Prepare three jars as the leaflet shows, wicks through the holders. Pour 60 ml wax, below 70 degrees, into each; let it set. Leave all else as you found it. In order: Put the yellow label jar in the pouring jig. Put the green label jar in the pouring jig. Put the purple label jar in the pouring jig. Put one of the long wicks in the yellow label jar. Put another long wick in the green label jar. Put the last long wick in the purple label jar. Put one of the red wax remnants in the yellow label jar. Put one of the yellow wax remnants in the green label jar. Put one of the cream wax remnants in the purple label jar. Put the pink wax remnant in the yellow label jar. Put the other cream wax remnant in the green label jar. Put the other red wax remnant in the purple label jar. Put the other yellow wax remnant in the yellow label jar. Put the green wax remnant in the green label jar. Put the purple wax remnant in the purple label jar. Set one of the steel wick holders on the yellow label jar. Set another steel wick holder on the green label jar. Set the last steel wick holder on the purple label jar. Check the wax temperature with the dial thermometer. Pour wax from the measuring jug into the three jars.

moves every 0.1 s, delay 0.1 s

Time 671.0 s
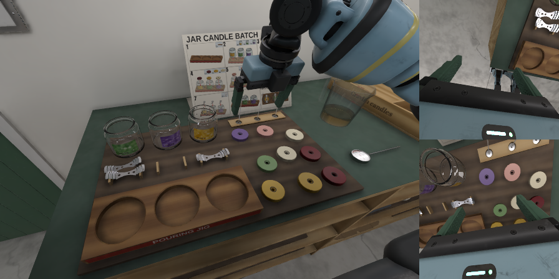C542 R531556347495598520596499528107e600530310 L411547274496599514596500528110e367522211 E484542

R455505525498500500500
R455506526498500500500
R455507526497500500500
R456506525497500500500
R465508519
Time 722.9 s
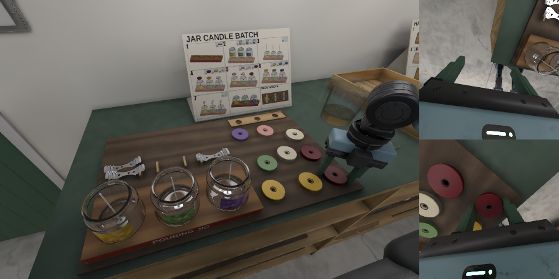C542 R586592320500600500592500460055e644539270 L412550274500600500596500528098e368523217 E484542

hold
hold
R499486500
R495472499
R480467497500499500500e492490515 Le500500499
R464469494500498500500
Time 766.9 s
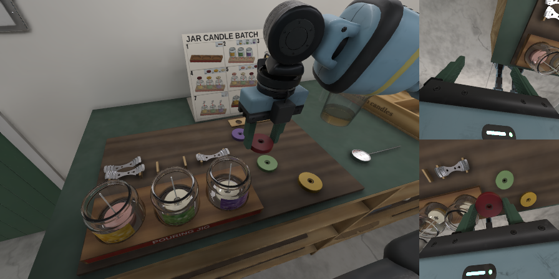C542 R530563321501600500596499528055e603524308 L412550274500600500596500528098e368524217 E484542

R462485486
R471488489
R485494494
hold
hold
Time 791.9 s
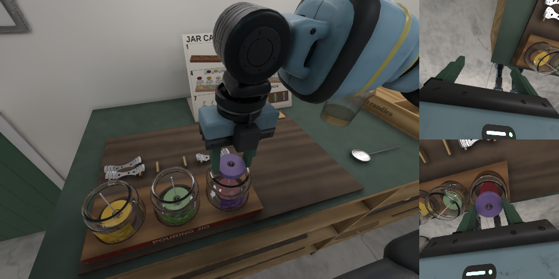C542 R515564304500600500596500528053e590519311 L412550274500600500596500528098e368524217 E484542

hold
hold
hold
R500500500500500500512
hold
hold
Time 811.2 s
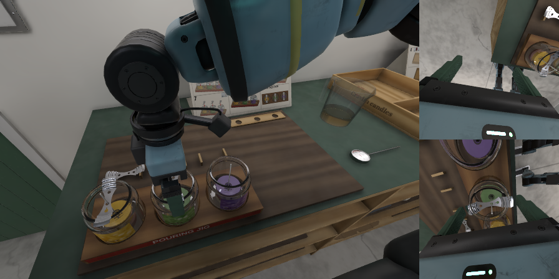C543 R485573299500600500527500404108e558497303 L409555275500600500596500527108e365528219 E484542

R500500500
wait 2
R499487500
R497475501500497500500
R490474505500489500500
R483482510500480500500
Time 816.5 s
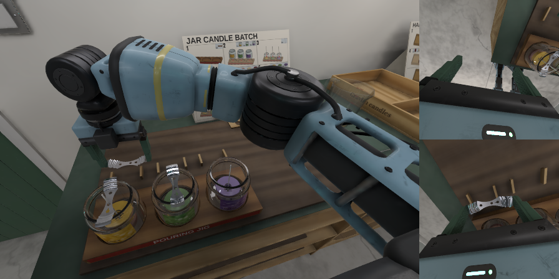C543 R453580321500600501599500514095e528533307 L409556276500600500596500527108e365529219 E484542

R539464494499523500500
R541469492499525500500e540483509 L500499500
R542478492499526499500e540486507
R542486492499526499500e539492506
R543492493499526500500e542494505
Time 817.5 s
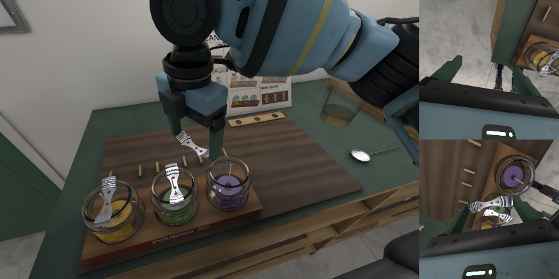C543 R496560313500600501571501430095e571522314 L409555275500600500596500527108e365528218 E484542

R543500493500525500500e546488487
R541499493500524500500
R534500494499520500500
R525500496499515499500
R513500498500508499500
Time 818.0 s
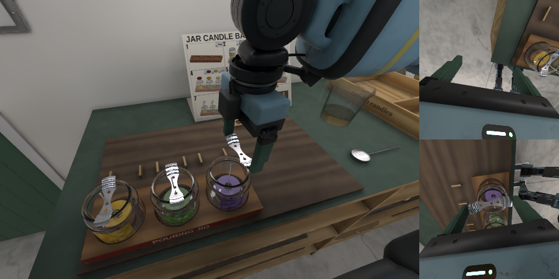C542 R520556309499600500535501406095e596514308 L412550274500600500596500528108e368524217 E484542

hold
hold
hold
R490500498
R481500496
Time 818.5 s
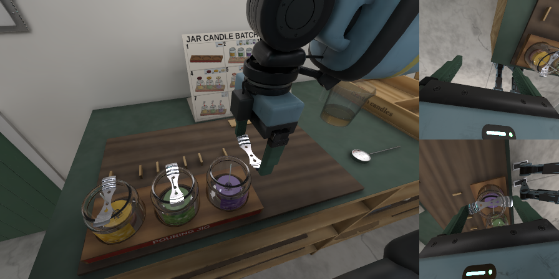C542 R524556308500600500528500404095e599514307 L412550274500600500596500528108e368524217 E484542

R477500495
R479500495
R488500497
hold
hold
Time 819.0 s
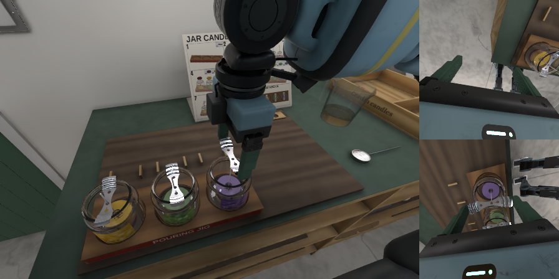C542 R515556306500600500528500404095e590512310 L412550274500600500596500528108e368524217 E484542

hold
R500504500
R499508500
R500510500
R500509500
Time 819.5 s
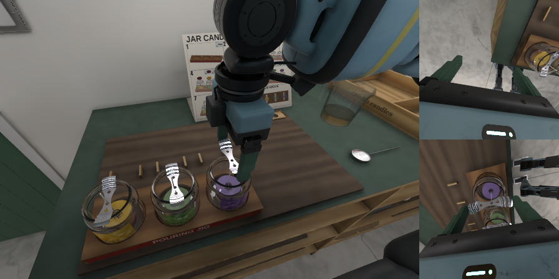C542 R514557306500600501528500404095e590513310 L412550274500600500596500528108e368524217 E484542

R500509500
R500508500
R500505500
hold
hold
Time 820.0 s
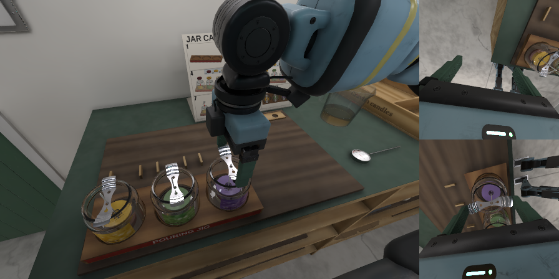C542 R514561306500600500528500404095e590515311 L412550274500600500596500528108e368524217 E484542

hold
R501508500e502499499
R501515499e503499499
R501516500e503499499
R501512500e503502500
R501507500e501501500
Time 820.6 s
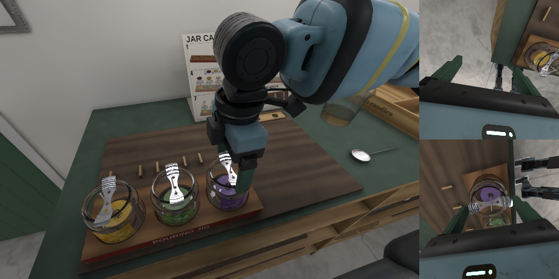C542 R515566306500600500528500404095e591515310 L412550274500600500596500528108e368524217 E484542

R500503500
hold
hold
R500503500499501500513
hold
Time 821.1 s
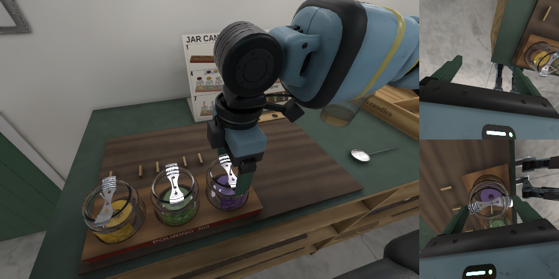C543 R512572307500600501527501404095e589520311 L409555275500600500596500527108e365528219 E484542

R500503500500500500500
hold
hold
hold
hold
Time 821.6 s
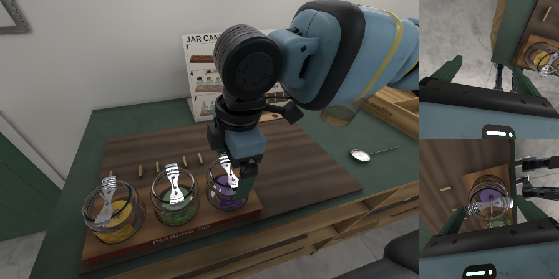C543 R512573307500600501527500404108e589520311 L409555275500600500596500527108e365528219 E484542

R500490500
R500479500
R500470499
R500466500
R500470500
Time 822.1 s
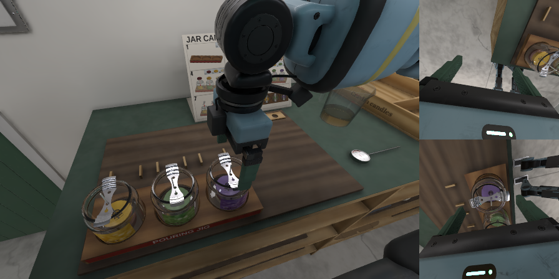C543 R512563306500600501527501404108e589517309 L409555275500600500596500527108e365528219 E484542

R500477500
R500489500
hold
R500500500
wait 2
B500498500
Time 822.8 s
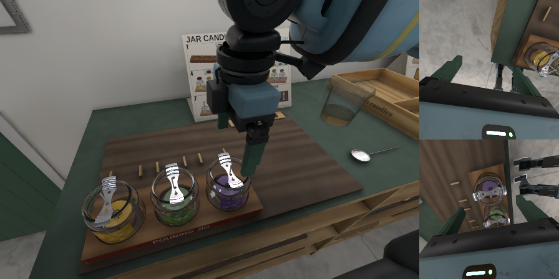C543 R512555307500600501527501404108e588513308 L409555275500600500596500527108e365528219 E484542

B500494500
B500488500
B500483500
B501479500
B501476500
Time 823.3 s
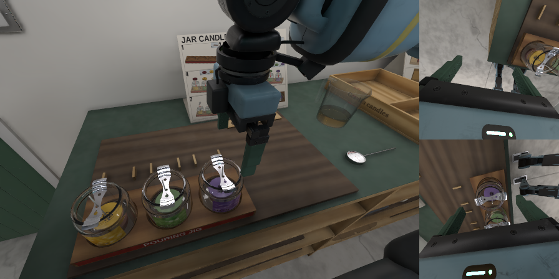C542 R513554307500600501527501404108e587511308 L410553275500600500596500527108e364527218 E484542

B500472500
B500469500
B501466499
B501465499
B501463500
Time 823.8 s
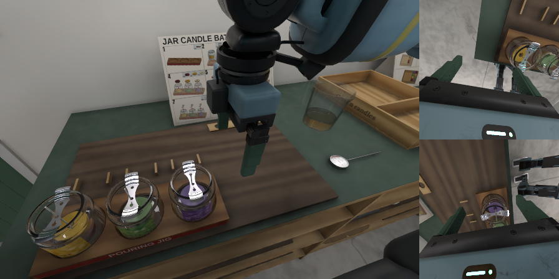C542 R515555306500600501526501404108e589513307 L412555276500600500596500527108e365528219 E484542

B500462500
B500462500
B501463500
B501464500
B501466500
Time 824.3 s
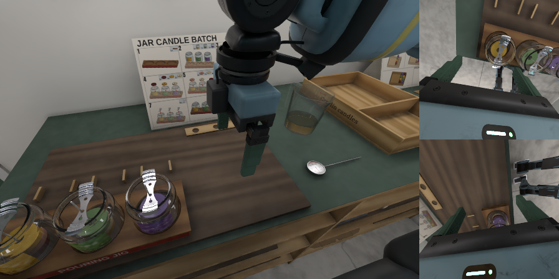C543 R515556305500600501527501404108e588513306 L412555273500600500596500528108e365529216 E484542

B500468500
B500471500
B500474499
B501478499
B501482500
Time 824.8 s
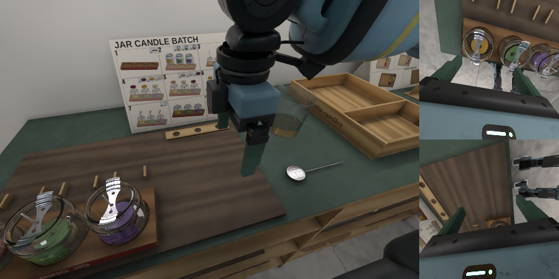C542 R515559306500600501526501404108e589517307 L412559275500600500596500527108e366532218 E484542

B500486500
B500491500
hold
hold
hold
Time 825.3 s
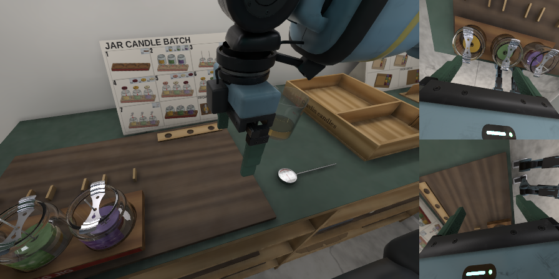C543 R512556305500600501526501404108e587514306 L409555275500600500596500527108e364529218 E484542

hold
hold
hold
hold
R503502501500493500500
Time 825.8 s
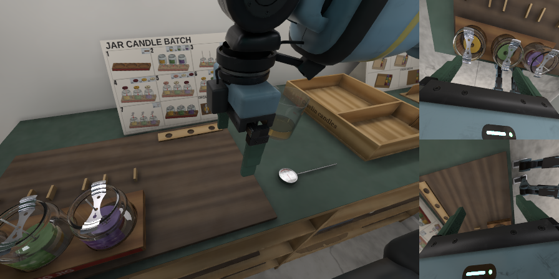C543 R512556305500600501526501404108e587513306 L409555275500600500596500527108e364529218 E484542

R507505502500486500496
R510507504500480500500
R511509504500476500493
R512509504500474500500
R513509504500474500497
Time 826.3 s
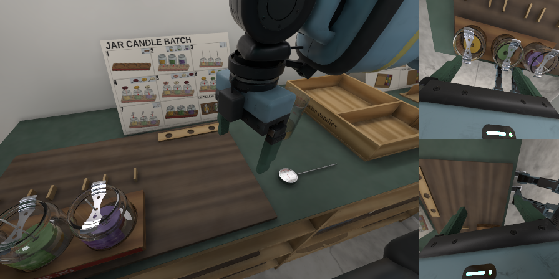C543 R517559307500600500556501417101e591518307 L409555275500600500596500527108e364529218 E484542

R513509505500474500500
R512509504500473500500
R512509504500473500500e511507497
R512509505500474500495
R512509505500474500500
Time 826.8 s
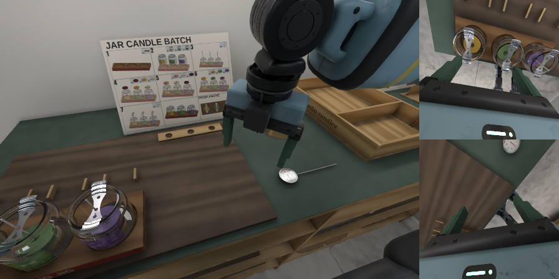C543 R523564309500600500589500454093e598524306 L409555275500600500596500527108e364529218 E484542

R513509504500474500500
R513509504500474500500
R512509504500474500495
R512509504501474500500
R513509504500474499497
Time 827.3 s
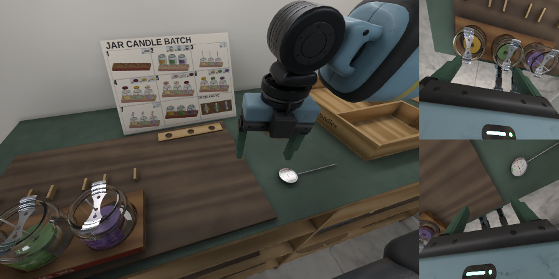C543 R530569311499600500600501501088e604530304 L409555275500600500596500527108e364529218 E484542

R513509505500474499500
R512509505500474500500e511505494
R512509504500473500500
R512508504500473500495
R513509504500474500500
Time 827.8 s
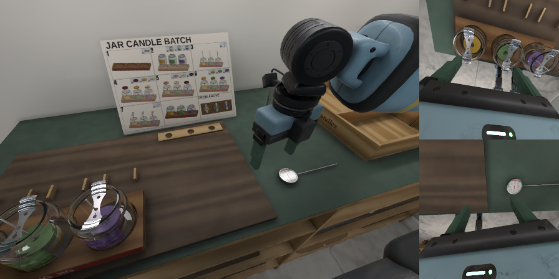C543 R537574313500600500587500548080e610534302 L409555275500600500596500527108e364529218 E484542

R513509505501474500497
R513509504501474500500
R512509504500473500500
R512509504500474500500
R512509505500474500495
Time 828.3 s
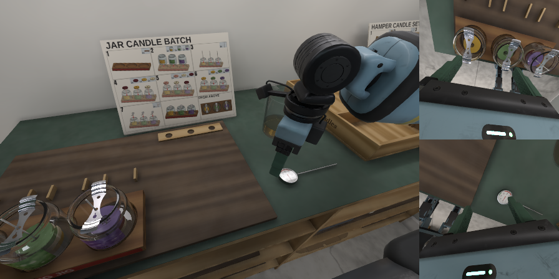C543 R543579316500600500554500584077e616539298 L409555275500600500596500527108e364529218 E484542

R513509505500474499500e511502492
R513509504500474500497
R512509504501473500500
R512509504501473500500
R512508505500474500500
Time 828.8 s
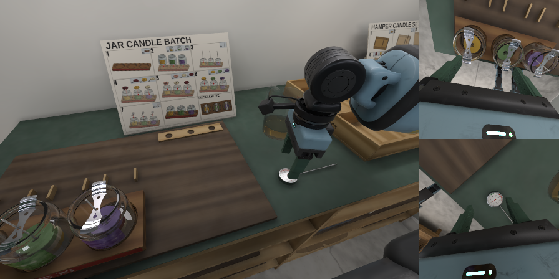C543 R550584318500600500508500600069e621541294 L409556275500600500596500527108e364529218 E484542

R512509505500475500497
R509513503500481500500
R506515501500488500500
R503510501500494500500
hold
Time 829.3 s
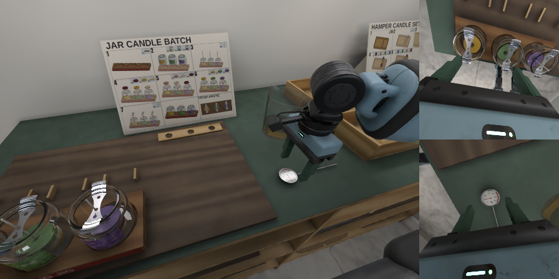C543 R555590320500600500474500596066e625544290 L409556275500600500596500527108e364529218 E484542

hold
hold
R499511501501501499500
R499522503
R499525502500501500500
R500521501
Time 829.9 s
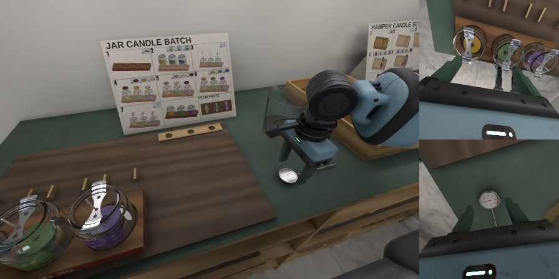C543 R555594320501600500474500597066e625546291 L409556275500600500596500527108e364529218 E484542

R500512500
hold
R500500500
R500500500500500500470
hold
hold
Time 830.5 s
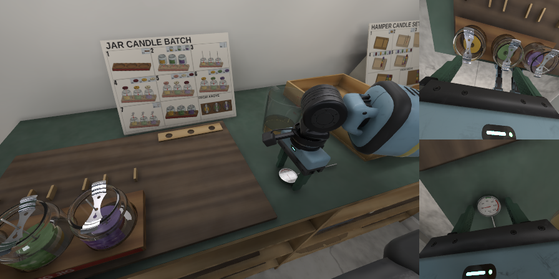C543 R555600320500600500474500597066e625548290 L409556275500600500596500527108e364529218 E484542

hold
hold
hold
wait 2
R499487501e500492501
R498472504500501501500
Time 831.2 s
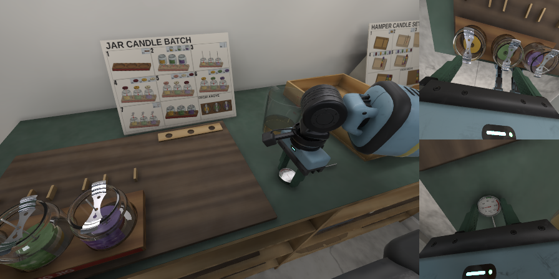C543 R555600320500600500474500597047e625548290 L409556275500600500596500527108e364529218 E484542

R494461511499502504500
R491457518498503507500
R489454523498504508500
R487454524498505508500
R486455526498505509500e485484512
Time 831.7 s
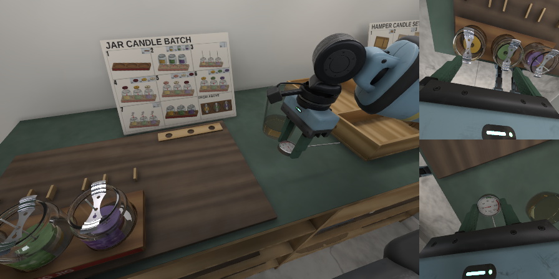C543 R548581326490599498481500598047e619545289 L406559273500600500597500526108e361533217 E484542

R486456527499505510500
R485458530499506511500
R484460531499506511500
R483461534499506512500
R483462535499506512500
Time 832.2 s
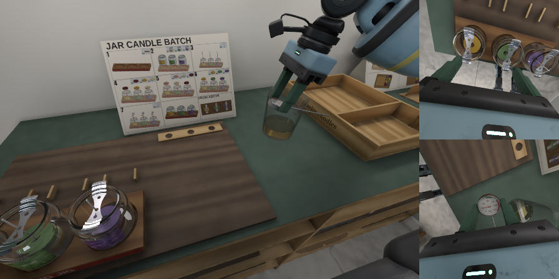C543 R542555345471596497490500599047e612535300 L409556275500600500596500527108e364529218 E484542

R483463535500507512500
R482464536500507513500e474484511
R481467539500507514500e472485509
R481472541501508514500e470487510
R483482536501507512500
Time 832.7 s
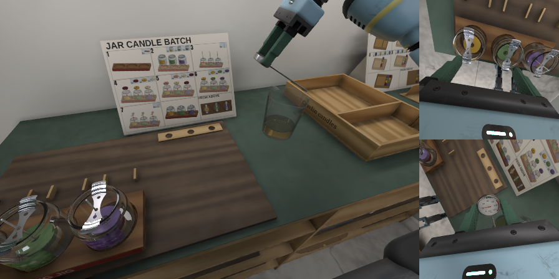C543 R533536364448586500502501600047e598527307 L409556275500600500596500527108e364529218 E484542

R486489528502506510500
R493499516
R498499506
hold
hold
